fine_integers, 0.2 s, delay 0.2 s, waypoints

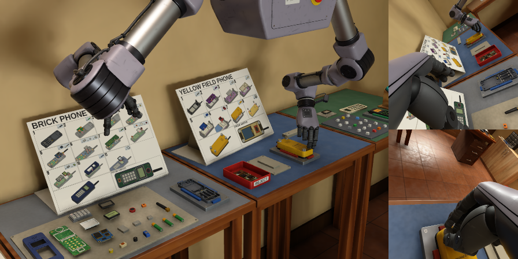R 187 -430 57, 0 -1 -100, -75 67 0, 6, tips 14 33 124, 21 56 126, 5 53 125, -11 40 63, -27 38 57. L 320 281 289, 0 -17 -98, -18 97 -17, 96, tips 15 12 123, 26 -105 124, 5 -106 125, -16 -106 122, -40 -102 103. Base. Camera -832 924 767, 73 -58 -36, -63 -78 -3
18652,-43014,5661,12831,-28641,76,604,1357,3313,12423,2118,5576,12580,500,5257,12458,-1137,4019,6318,-2712,3773,5704,31987,28146,28899,2758,-31001,2694,9600,1504,1204,12307,2592,-10548,12442,500,-10625,12529,-1612,-10634,12168,-3973,-10205,10317,0,0,0

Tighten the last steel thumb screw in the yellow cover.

18698,-42998,5695,-696,-31434,91,0,1632,4508,12042,2015,4757,12301,500,4957,12282,-1142,4024,5823,-2713,3773,5422,31966,28075,28869,2757,-30997,2692,9600,1500,1198,12309,2592,-10543,12443,500,-10619,12530,-1612,-10633,12168,-3972,-10202,10319,0,-2,0
